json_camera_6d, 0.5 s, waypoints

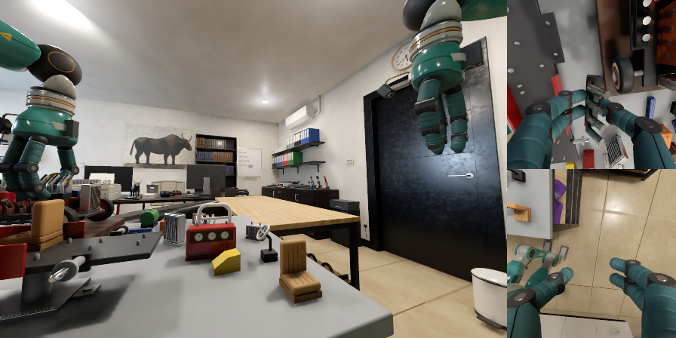R 297 -44 268, 0 100 -7, 87 3 49, 48, tips 0 -33 145, 12 32 147, -12 32 147. L -380 40 308, -1 100 -6, -15 6 99, 13, tips 0 16 145, 12 -14 147, -12 -14 146. Base. Camera 154, 0 -100 7
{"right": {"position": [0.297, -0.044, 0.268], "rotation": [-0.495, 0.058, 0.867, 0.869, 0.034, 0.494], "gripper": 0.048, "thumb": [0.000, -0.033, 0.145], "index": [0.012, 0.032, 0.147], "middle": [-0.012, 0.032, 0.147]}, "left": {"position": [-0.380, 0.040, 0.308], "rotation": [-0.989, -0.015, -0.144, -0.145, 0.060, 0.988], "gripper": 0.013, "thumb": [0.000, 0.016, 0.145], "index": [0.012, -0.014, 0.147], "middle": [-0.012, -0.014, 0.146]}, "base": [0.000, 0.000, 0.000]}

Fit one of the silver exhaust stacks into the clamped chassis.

{"right": {"position": [0.297, -0.044, 0.268], "rotation": [-0.495, 0.058, 0.867, 0.869, 0.033, 0.494], "gripper": 0.048, "thumb": [0.000, -0.033, 0.145], "index": [0.012, 0.032, 0.146], "middle": [-0.012, 0.032, 0.146]}, "left": {"position": [-0.448, 0.050, 0.229], "rotation": [-0.944, -0.027, -0.328, -0.329, 0.061, 0.942], "gripper": 0.001, "thumb": [0.000, 0.002, 0.139], "index": [0.012, -0.002, 0.142], "middle": [-0.012, -0.003, 0.142]}, "base": [0.000, 0.000, 0.000]}
